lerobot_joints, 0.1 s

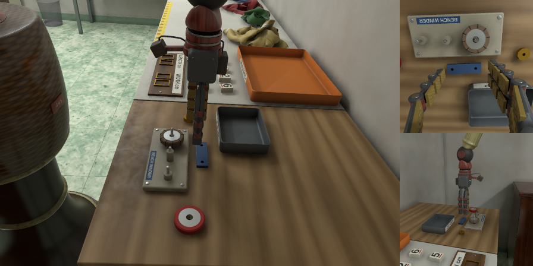R joints 9 22 39 92 0 27 -13, 550 -79 845, 0 0 -100, -7 100 0, 78. Torso joints 263. Camera 561 -575 1204, 0 79 -61, 100 5 6
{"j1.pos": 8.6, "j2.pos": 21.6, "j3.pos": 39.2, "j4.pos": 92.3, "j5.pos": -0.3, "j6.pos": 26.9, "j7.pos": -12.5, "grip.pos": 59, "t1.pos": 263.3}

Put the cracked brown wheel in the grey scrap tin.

{"j1.pos": 8.0, "j2.pos": 17.4, "j3.pos": 40.6, "j4.pos": 97.2, "j5.pos": -0.4, "j6.pos": 25.1, "j7.pos": -11.9, "grip.pos": 49, "t1.pos": 263.2}
